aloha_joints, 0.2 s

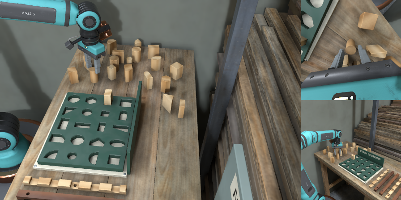R joints -18 -17 120 0 77 -32, 461 128 68, 0 0 -100, -76 65 0, 43. Camera 695 -863 791, 0 75 -67, 100 3 4
[-0.308, -0.289, 2.088, 0.003, 1.340, -0.558, 0.39]

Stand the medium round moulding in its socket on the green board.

[-0.310, -0.284, 2.113, 0.002, 1.310, -0.552, 0.39]
